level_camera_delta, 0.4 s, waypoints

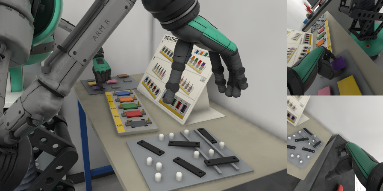R 96 148 410, 0 100 0, 91 0 41, 96, tips 15 -12 123, 21 106 124, 4 106 125, -13 107 122, -28 104 102. L -211 389 1153, 0 100 0, -42 0 91, 25, tips 15 -18 124, 15 -72 125, 7 -44 64, -10 -42 57, -21 -41 52. Base. Camera 413, 0 35 94, 100 0 0

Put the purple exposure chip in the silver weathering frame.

R500500500 L504465492500500500485t501485497i502515497m500500499r499500500l500499499 B500500500
